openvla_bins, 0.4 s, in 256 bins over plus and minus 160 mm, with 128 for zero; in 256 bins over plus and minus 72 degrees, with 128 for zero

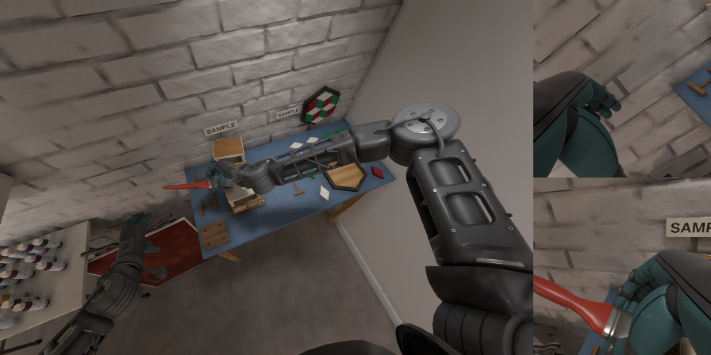R -189 21 619, -62 56 55, -38 -83 41, 33, tips 15 23 124, 24 71 125, 6 70 125, -10 43 56. L -381 183 591, -15 13 98, 34 94 -7, 96, tips 15 12 123, 21 -106 124, 4 -106 125, -12 -107 122. Camera 738, 0 -48 -88

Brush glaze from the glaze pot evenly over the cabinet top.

178 111 137 128 128 128 47 128 128 128 128 128 128 128 128 128 128 128 128 128 128 128 128 128 128 255 128 128 128 128 128 128 128 128 128 128 128 128
